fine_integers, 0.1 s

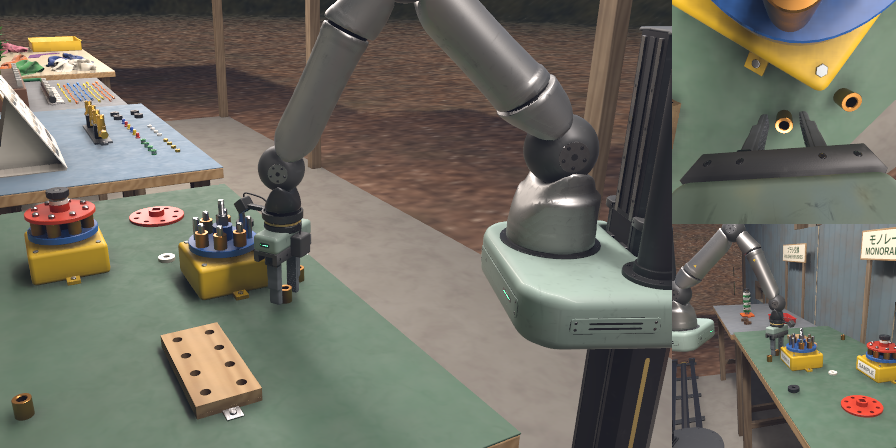R 497 -7 20, 0 0 -100, -50 -87 0, 44. Base. Camera 434 1013 527, -3 -94 -35, -100 3 0
49701,-708,1975,-30315,8122,-47,4394,0,0,0

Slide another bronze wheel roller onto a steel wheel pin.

49693,-805,1972,-30318,8131,-61,393,1,-2,0
